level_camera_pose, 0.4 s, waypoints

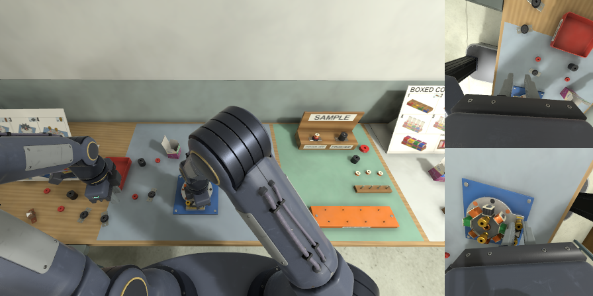R -77 727 320, 0 100 0, 33 0 -94, 17. L -326 604 287, 0 100 0, -17 0 99, 24. Base. Head 0 52. Camera 1591, 0 79 61, 100 0 0
R481682330500600500533500406017 L418651322500600500483500599024 B500500500 E500500

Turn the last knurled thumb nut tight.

R481682330500600500444500417009 L418651322500600500483500599025
